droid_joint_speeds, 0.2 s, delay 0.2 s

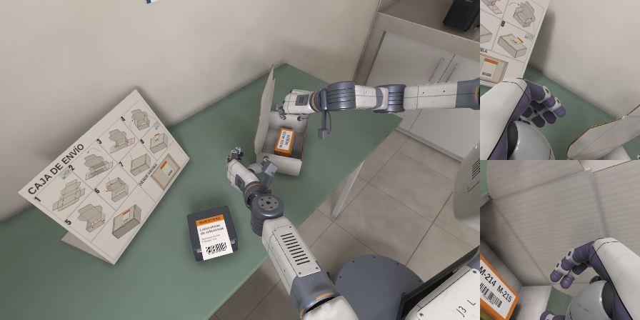R joints 57 13 -58 101 6 -103 24, 606 -59 164, 24 -48 -84, 95 31 9, 35, tips 15 21 124, 24 71 126, 6 71 125, -10 40 66, -21 39 60. L joints 70 66 -87 102 161 -3 -5, 613 186 192, 18 -94 -30, -98 -18 0, 57, tips 15 -8 124, 21 -81 126, 4 -81 125, -13 -83 122, -28 -83 109. Torso joints 719. Base. Camera 353 644 764, 36 -56 -75, -84 -54 0

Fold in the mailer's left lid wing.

[0.60, 0.04, 0.39, -0.59, 1.14, -0.03, 0.13, 0.65, 0.000, 0.000, 0.000, 0.000, 0.000, 0.000, 0.000, 0.000, 0.000, 0.000, 0.000, 0.000, 0.000, 0.000, 0.000, -0.14, -0.35, 0.23, -0.43, -0.41, -0.14, 0.30, 0.50, 0.000, -0.008, 0.000, 0.000, 0.000, 0.000, 0.000, 0.000, 0.000, 0.000, 0.000, 0.000, 0.000, 0.000, 0.000, 0.000, 0.000, 0.000, 0.00]
